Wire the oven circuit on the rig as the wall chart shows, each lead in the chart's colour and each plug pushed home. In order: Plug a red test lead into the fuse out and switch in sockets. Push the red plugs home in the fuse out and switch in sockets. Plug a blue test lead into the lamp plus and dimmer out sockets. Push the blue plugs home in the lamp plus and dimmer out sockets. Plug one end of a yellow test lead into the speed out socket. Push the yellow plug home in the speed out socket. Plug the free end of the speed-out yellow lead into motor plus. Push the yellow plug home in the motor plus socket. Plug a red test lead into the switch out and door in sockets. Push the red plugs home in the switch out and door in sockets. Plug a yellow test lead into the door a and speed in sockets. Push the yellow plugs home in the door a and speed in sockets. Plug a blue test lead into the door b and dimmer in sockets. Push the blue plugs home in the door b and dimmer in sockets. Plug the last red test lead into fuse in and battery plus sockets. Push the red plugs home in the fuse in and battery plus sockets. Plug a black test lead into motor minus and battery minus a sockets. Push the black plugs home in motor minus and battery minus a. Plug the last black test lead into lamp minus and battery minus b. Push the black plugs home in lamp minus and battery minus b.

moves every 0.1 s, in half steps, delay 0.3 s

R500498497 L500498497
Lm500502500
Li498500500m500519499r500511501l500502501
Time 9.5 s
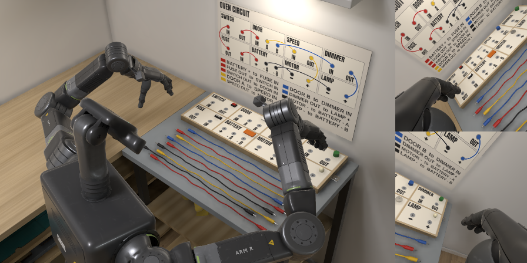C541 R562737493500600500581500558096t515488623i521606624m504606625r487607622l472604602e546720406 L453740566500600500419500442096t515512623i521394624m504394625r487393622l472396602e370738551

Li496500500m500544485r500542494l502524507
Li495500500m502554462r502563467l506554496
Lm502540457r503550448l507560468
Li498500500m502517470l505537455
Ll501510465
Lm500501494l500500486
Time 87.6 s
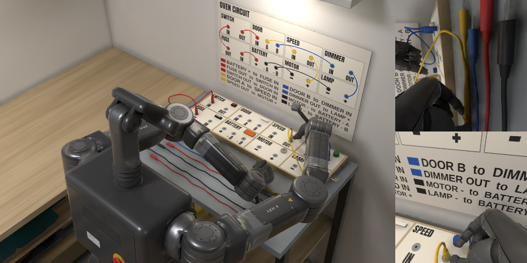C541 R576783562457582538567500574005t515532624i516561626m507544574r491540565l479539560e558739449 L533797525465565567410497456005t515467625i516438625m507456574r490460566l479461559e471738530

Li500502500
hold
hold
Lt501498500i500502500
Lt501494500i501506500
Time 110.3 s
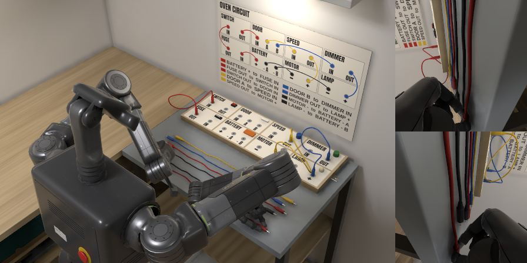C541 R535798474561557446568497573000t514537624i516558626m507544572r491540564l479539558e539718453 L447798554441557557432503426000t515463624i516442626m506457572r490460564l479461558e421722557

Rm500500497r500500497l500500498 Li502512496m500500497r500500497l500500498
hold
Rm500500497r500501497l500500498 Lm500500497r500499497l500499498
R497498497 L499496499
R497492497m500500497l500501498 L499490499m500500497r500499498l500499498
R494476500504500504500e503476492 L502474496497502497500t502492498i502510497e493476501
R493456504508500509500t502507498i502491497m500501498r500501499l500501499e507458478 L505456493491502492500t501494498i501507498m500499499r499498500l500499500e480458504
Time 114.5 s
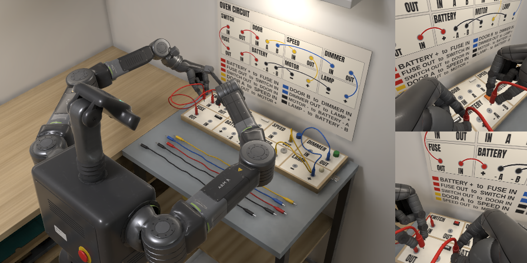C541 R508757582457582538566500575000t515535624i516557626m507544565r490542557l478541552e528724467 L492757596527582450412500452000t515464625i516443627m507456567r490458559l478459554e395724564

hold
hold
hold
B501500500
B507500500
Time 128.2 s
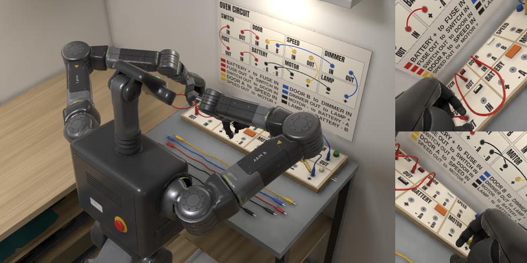C541 R519761541508600497566497575005t515532624i516561626m507544574r490540566l479539559e558704472 L483765592490599503421494439005t515468625i516439625m507457574r490460566l479461560e390710584

R573532432472500469500 L480524469531492526500
R571532433473500470500 L479526471530492524500
R571532433473500470500e509502481 L479526468530494524500
R571534433473500470500e509500481 L479526468531494526500
R570534434475500469500e508506488 L479528471531492526500
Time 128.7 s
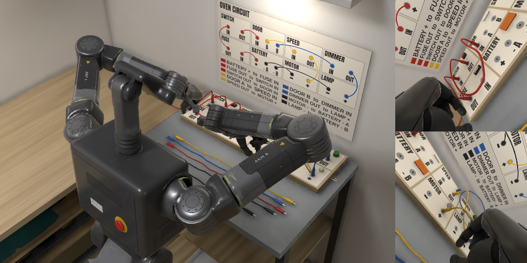C541 R535768522533591475565497576005t515532624i516561626m507543574r490540566l479539559e560701465 L477770586468590528427495432005t515468625i516439625m507457574r490460566l479461560e401706585

R562542441476500470500e507514499 L481538476530492524500
R551546452479500473500 L487542480529494523500
R534554466481500476500 L492552485526494520500
R521554478484500479500 L496552493522494515500e582528480
R511544488487500485500 L499544496514496512500e565514479
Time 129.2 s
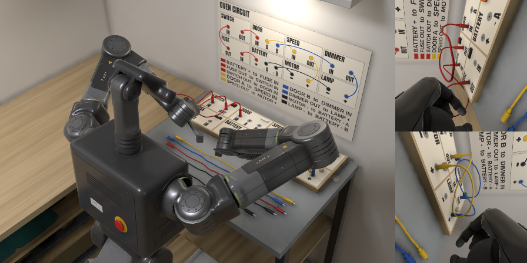C541 R554777505554572457564497576005t515532624i516561626m507543574r490540566l479539559e562702461 L471777580448571547432499427005t515468625i516439625m507457574r490460566l479461560e422706584

R505530493491500490500 L499528499510498508500e542508484
L499512499e520506490
R497504497 L497506497501500501500e510502496
L499500499
hold
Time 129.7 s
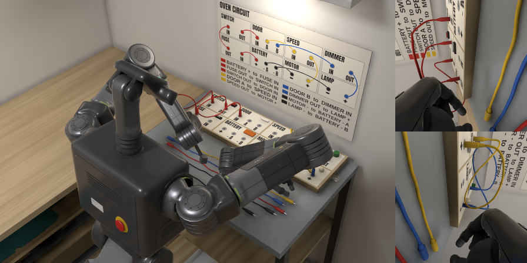C541 R559787501564558449564498577005t515532624i516561626m507543574r490540566l479539559e561710468 L470787579439557555434503425005t515468625i516439625m507457574r490460566l479461560e439712580

hold
R499498499
hold
R497498500 L497500500
L496500501
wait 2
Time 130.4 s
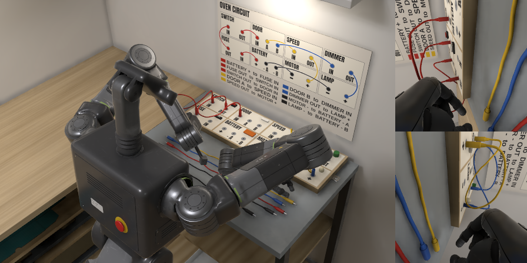C541 R559788501564558449564498577005t515532624i516561626m507543574r490540566l479539559e561711469 L470788579439557555434503425005t515468625i516439625m507457574r490460566l479461560e440712579

hold
R500504500 L499504499500498500500
R500512500 L500510500
R500522500499500499500 L500522500500498500500
R500528500 L500528500500498500500
R500532500e495522512 L501532499500498500500
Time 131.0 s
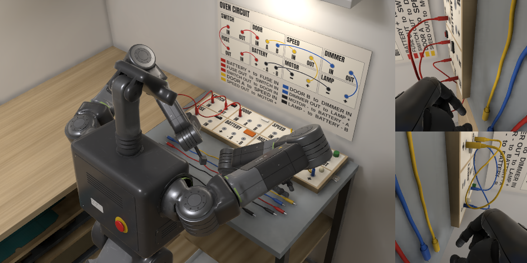C541 R558788501564558449564498577005t515532624i516561626m507543574r490540566l479539559e561711469 L470788579439557555435503424005t515468625i516439625m507457574r490460566l479461560e440713579

R500530500501500499500e494518514 L501528499501498499500
R499522499 L499522499
R497516497 L497516500
R497508500 L499506499
L499504499
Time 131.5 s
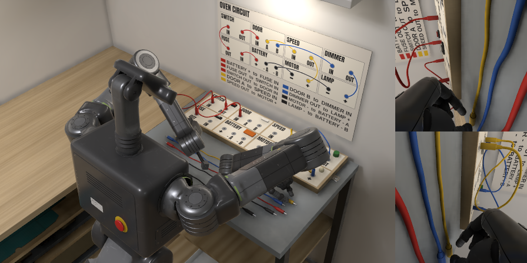C541 R559795501564557448564497577005t515532624i516561626m507543574r490540566l479539559e560716472 L470795579438557554436503423005t515468625i516439625m507457574r490460566l479461560e443718579

R499502499
hold
Rt502499500 Lt502500500
Ri500499499
hold
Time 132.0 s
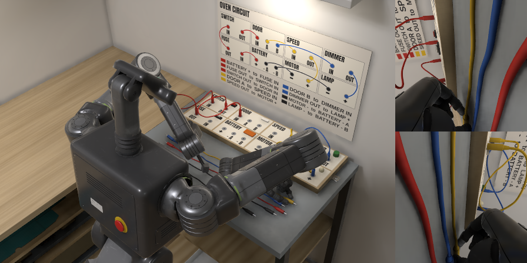C541 R559798501564557449564497577004t514533624i516561626m507543574r490540566l479539559e560718473 L470798579438557554436503423004t514467624i516439625m507457574r490460566l479461560e443720579

Rt502503501i501495500 Lt502496500i500502501
Rt501504500i500496500 Lt501495500i500503500
Rt501505500i500495500 Lt501495500i500504500
Rt501506500i501493500 Lt501495500i501506500
Rt501503500 Lt501500500
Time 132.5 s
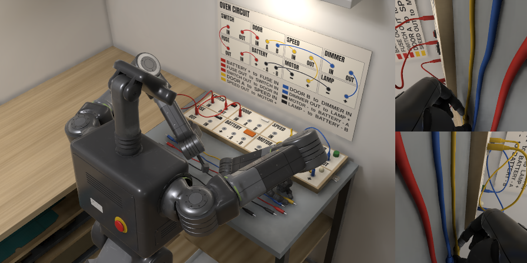C541 R559798501564557449564497577004t514533624i515561625m507543574r490540566l479539559e560718473 L470798579438557554436503423004t514467624i516439625m507457574r490460566l479461560e443720579

Rt501503499i501495498 Lt502496498i501505498r500500499
Rt502508497i502491496m500500497r500500498l500501498 Lt502491497i502508496m500500497r500500497l500500498
Rt502509496i502490495r500500497l501500497 Li502509496
Rt502510497i502487496m500500497r500500497l501501497 Lm500500497r500500497l501500497
Rm500500497r500500497l501501497 Lm500500497r500500497
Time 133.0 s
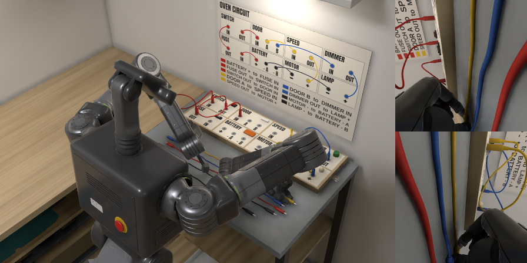C541 R559798501564557449564496577000t514536625i516558627m507543574r490540566l479539559e560718473 L471798579438557554436503423000t514464625i516441627m507457574r490460566l479461560e443720579

Rm500500497r500500497 Lm500500497r500500497l501499497
Rm500500497r500500497l500500498 Lm500500497r500500497
Rm500500497r500500497l500500498
Rm500500497l500500498 Lm500500497r500499497l500500498
R497496497t502511497i503485495m500500497r500501498l500501498 L497496497t501490497i502512496m500500497l500500498
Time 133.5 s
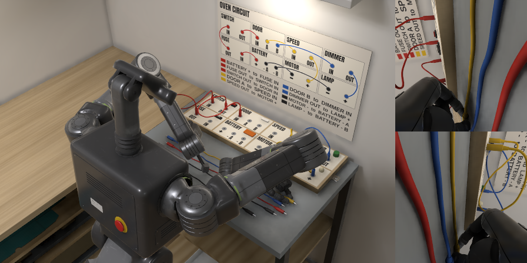C541 R559798501565557449564496577000t514537624i516558626m507544569r490540561l479540555e560718473 L470798579438557554436504423000t514462624i516441626m507456569r490460562l479461556e443720579

R497488497m500500497r500501498 L499488496497500500500m500500497l500500498
R496472501503500506500i502486495m500501498l500501499 L503472494494502497500t501491497m500500497r500499498l500499498
R491454505506498513500t501509497i501491497r500501499l500501499 L506452492488504492500t501494498i501508498m500499498
R488436508512496519500t501507498i501493498m500501500r499502500l500501500 L509436489481506488500t501496499i501505499m500499500r499498500l500499500
R487426509516496526500m500500502r499501501l500500501e520440433 L509428486474510483500m500500502r499499501l500500501e433438515
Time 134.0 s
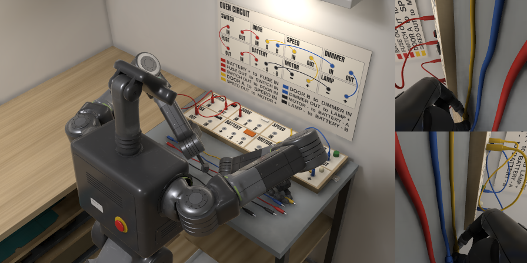C541 R559797501564557449564497577000t515537625i517557626m507544564r490541558l478541552e560718472 L470797579438557553436503423000t514462624i516442625m507456565r490459558l479460553e443720579

R485426513517494531500r500500502l501499502e518442427 L513428488470512481500r500500502l500500502e423438513
R485430519518494532500m500499502 L519430491468512480500m500500502
R486440526520494534500 L526440498468510480500
R488448535520494534500 L529450506468510480500r500500501
R489456542518494532500 L533460510467512478500
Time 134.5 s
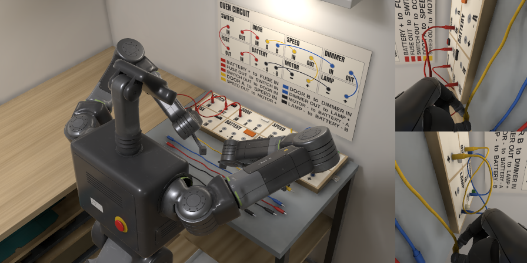C541 R556782504554573457562501579000t514536625i517557626m507544565r490542558l478541552e564705459 L474783576449573546431497428000t515463624i516442626m507456565r490458558l478459552e430707582

R489458548518494532500 L537464515467512478500l501501501
R488460549520494534500e508498464 L537466515467512478500
R488462546521492532500e506502468 L539466513467512478500
R489464545521492532500m500500501l500500501e504504475 L539466513468512480500t501493498i500506498
R491464546520494534500t501508498 L539466516468510480500t501494498
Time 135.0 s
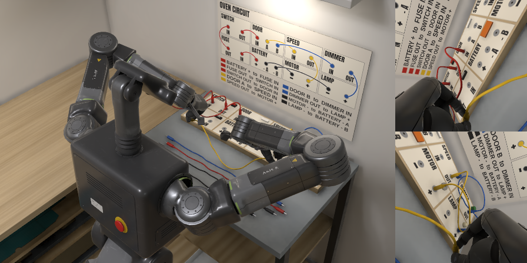C541 R552771514532591473557505582000t514536625i517557626m507544566r490542559l479541553e567701445 L482771577467591526423490437000t515463624i516442626m507455566r490458559l478459554e411703584

R490466549520494534500t502509497i501491497 L540470515469510477500r500500499l500499499
R493470552520494534500t502510497i501490496m500501499l500500499 L542474516469512477500i501505498
R500478562521494532500t502509497i501491497m500501498r500501499 L551480521469512477500i501506498
R508486574521494532500t501508498i500493498m500500499 L561488526467512478500t501492498i501507498
R515496586520494534500t501509497i501491497 L572496529468512480500t501491497i501508497m500500499r500499499l500500499e538526506
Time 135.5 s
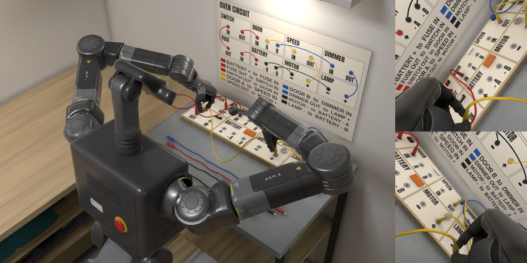C541 R548762528504600491550506586000t515536625i517557626m507544567r490542559l478541554e568702439 L494763580486599501415489448000t515463624i516442626m507455566r490458559l479460554e402706585

R522502593520494534500t501510497i501490496 L578502532468512480500t501490497i501510497m500500498r500499498
R525508596520494531500t502511497i502489496m500500499r499500499l500501499 L582506534470510479500t501489497i502511497m500500497l500499498
R525510599520494531500t502512496i502488496m500501498e493548561 L582510534469510477500i502511496
R525520593520494531500t502514496i502487496r500500498l500501499e488552565 L576518534471510480500t502489496r499499499
R526534582517496528500m500501498e486564562 L566530535474510483500
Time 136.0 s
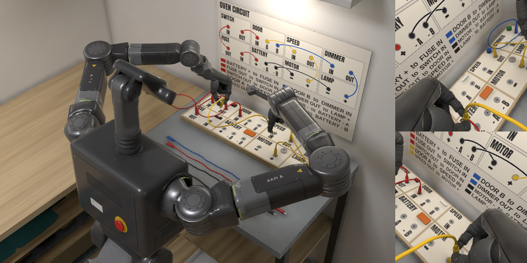C541 R549759548475597507543505590000t514536625i516557626m507544566r490543558l478541553e569710445 L511761586502596473408491461000t514463624i516442625m507455565r490458558l478459552e409713586

R526554565513496520500t502513496r500501499 L555548534479508486500t502488496
R527574551511498515500 L544566533484504488500
R524578535509498510500 L531568526490502492500
R516572521505500506500 L518564516495502494500
R505552509503500503500 L510546508
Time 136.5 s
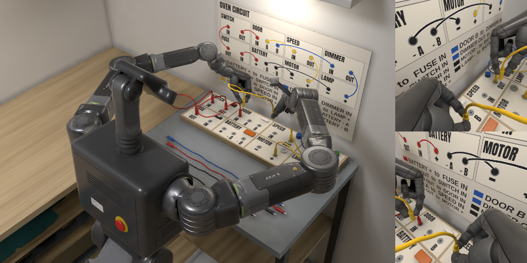C541 R556766571451585518538502592000t514537625i516557626m507545563r490543556l478542551e566725461 L530768595513585450404497471000t514463624i516442625m507455563r489457556l478458551e427728585

R499532501t502512496l501500499 L501532501
R496514498t502508497i502491497 L499514499t502490497r500500499
R499504499t501506498i501493498m500499501r500499501l501499501 Lt502493498i501506498
Rt501507498m500499502r500499502 Lt501495499i500504499m499500501r500501501l501501501
Rm500499503r500499502l500499502 Lm499500502r500501502l501501502
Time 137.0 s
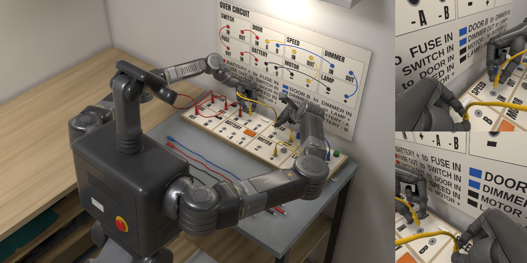C541 R559782577446582521537500593000t514537625i516557626m507546563r490543556l478542551e563738467 L535782599516582445404500473000t514462624i516442625m507455563r489457556l478458551e437739581

Lm500500503r500501502
Lr500500502
hold
hold
L497494497
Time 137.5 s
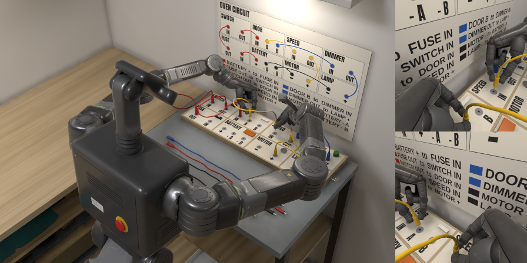C541 R559782577447582521537500593000t514536625i516557626m507544566r490542558l478541553e562738467 L535783599516582445404500472000t514463624i516441626m506455565r490458558l478459553e437739580

hold
L499496499
hold
hold
hold
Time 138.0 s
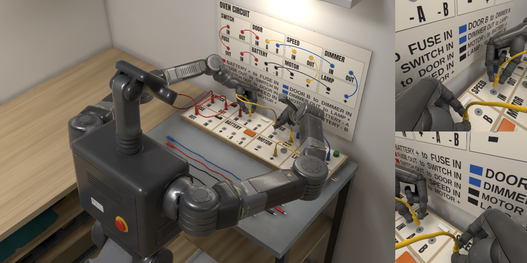C541 R559782577447582521537500593000t514536625i516557626m507544566r490542558l478541553e562738467 L535782599516582445404500472000t514463625i516441626m507455566r490458559l478459553e437739581

hold
L499498496
R497502497t501508497i501492497r500500501l501500501 L499502496500500503500t501494498i501507498l500500501
R497506497 L497506497498500504500
R497508497499500499500t501509497r500500499 L497506497498500504500t501493498r500500499l501500500
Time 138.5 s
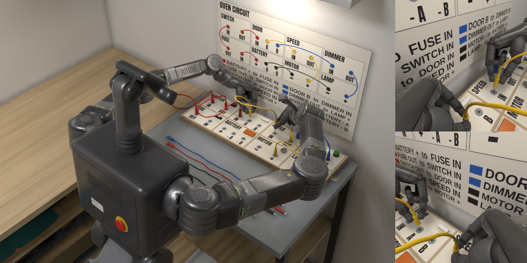C541 R559782577447582521537500593000t514536625i516557626m507544566r490542558l478541553e562738467 L535782599516582445404500472000t514463625i516441626m507455566r490458559l478459553e437739581

R499506499r500500499l500500499 L497506497m500500499l501500499
R499504499t502509498 L499504499500500503500i501507498
R499504499m500500499 L499504499
R499504499 L499504499
L497504497
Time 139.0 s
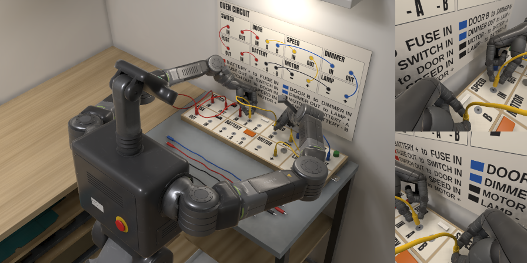C541 R559784577447582521537500593000t514536624i516557626m507544566r490542558l479541553e562739467 L535784598514582444404498472000t514463624i516442626m507455566r490458559l479459553e438739580

R497500497
hold
hold
hold
hold
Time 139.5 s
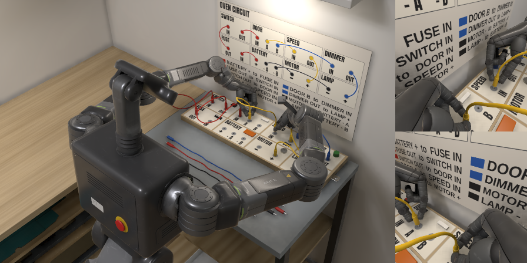C541 R559786577447582521537500593000t515536625i516557626m507544565r490542558l478541553e562740467 L535785599513582444404497472000t514463624i516442626m507455565r490458558l479459553e439740580

R499498499
hold
L500500497
hold
hold
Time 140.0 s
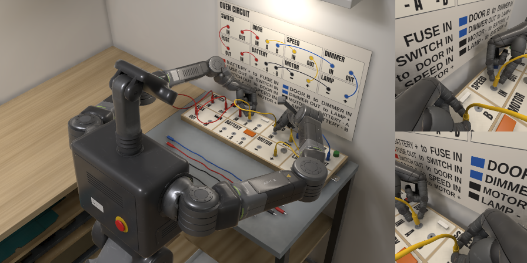C541 R559786577447582521537500593000t515537625i516557626m507544565r490542558l478541553e562740467 L535785599513582444404497472000t514463624i516442626m507455565r490458558l479459553e439740580

Lt501492497i501509497
Lt502490497i502510497m500500499r500499499l500500499
Lt502489496i502511496m500500498r500499498l500499499
L497498497t501493498i501507498
hold
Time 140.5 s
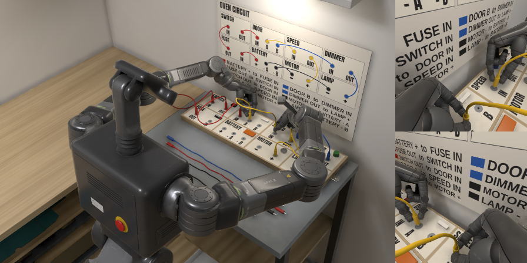C541 R559786577447582521537500593000t515537625i516557626m507544565r490542558l478541553e562740467 L535786599513582444404497472000t515463624i516442626m507455565r490458558l479459553e439740579

R499502499 L497500497m500500501r500501501l500501500
R499504499 Ll500501501
R499506499 L499502499
Rt500510497i502491497 Lt501491497i501509497l501500500
Rt500511497i502489497m500500499r500501499l500501499 Lt501490497i502510497m500500499r500499499
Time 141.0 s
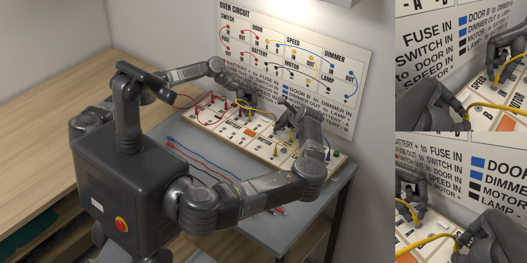C541 R559786577447582521537500593000t515537625i516557626m507544565r490542558l478541553e562740467 L535786598513582444404497472000t515463624i516442626m507455564r490457557l478458552e439740579

Rt500513496i502488496m500500498r500501498 L497502497t501488496i502512496l500499499
R497504497t501514495i502486495l500501499 L497504497t501487496i502513496r500499498
R497506497t501515495i502485495 L499506499t502486495i502514495
R497508497i502485494 L499508499m500500499
R499510499 L497510497
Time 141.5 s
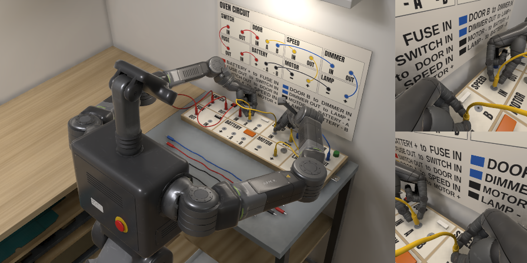C541 R559786577447582521537500593000t515537625i516557626m507544564r490543557l478541552e562740467 L535786598513582444404497472000t515463624i516442626m507455564r490457557l478459552e439740579

Rl500500499
hold
hold
hold
hold
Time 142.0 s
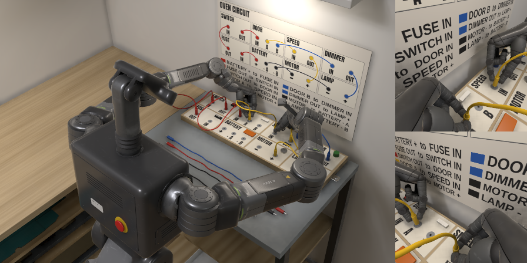C541 R559787577447582521537500593000t515537625i516557626m507544563r490543556l478542551e562741468 L535787599514582444404497472000t515463624i516443625m507455563r490457556l478458551e440741579

hold
hold
R497502497t500511497i502490497 L499502499i502513495
R497500497t500503499i500497499 Lt501491497i502509497m499500502r500501502l501501501e504494499
Rt500499500i500501500e498494504 L497500497t500499499i500501499m499501507r500502506l501503503
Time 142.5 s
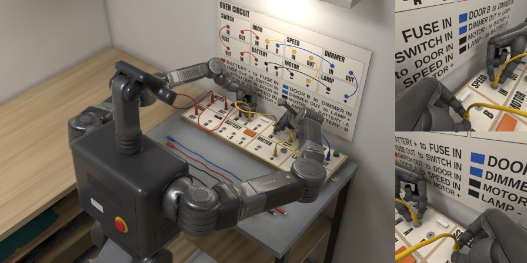C541 R559787577447582521537500593000t515537625i516557626m507544563r490543556l478542551e562741468 L535787599514582444404497472000t515463624i516443625m507455563r490457556l478458551e440741579

R499498499t500499500i500501500 L497498497t500504500i499497500m500503508r500501506l500501505
R497490500t500498500i500502500 L499492496t500504500i499496500m500501508r500501504l500501504
R496482501t500498500 L500484497t500504500i499497500r500500502
R494476500t500497500i499503500 L502476496t500502500m500499503r500500502l500500502
R494476500 L500476494r500500502
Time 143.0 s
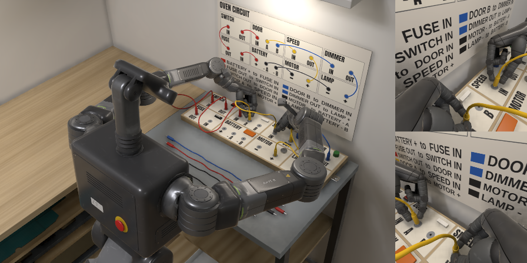C541 R559787577447582521537500593001t515535625i516558626m507544563r490543556l478542551e562740467 L535787599513582444404497472000t515465624i516441625m506457569r490459561l478460554e440739579

R497482500m500500502r500499502l500499501 L499484496t500499500i500501500r500500502l501500502
Rt500500499i500500499l501498504
Rm499499507r500498506l501497504 L499498499r500501501
Rm499499504r500499504l501499505 Lr500501501l500501501
Rt500501500
